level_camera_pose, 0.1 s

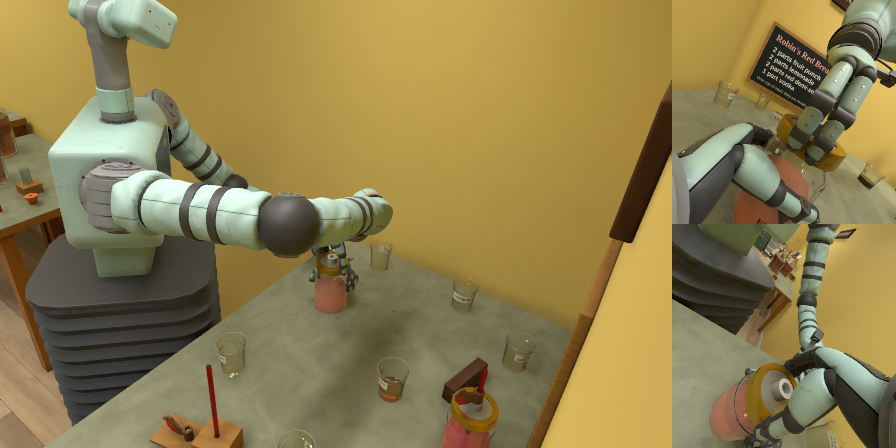R 22 634 903, -1 100 0, -54 -1 84, 67, tips 11 0 105, 20 79 106, 4 79 106. L 22 688 899, -24 23 -94, -97 0 24, 72, tips 12 6 104, 18 -78 105, 3 -79 106. Camera 759, 2 51 86, 100 -5 0
R505659476499600500446499584067t500500500i500500500m500500500 L505672475476523406403500524072t500500500i500500500m500500500

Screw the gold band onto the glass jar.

R505659476499600500449499586078t503491499i500507499m501509500 L506672475479523405402500522057t507467502i499524498m500513499
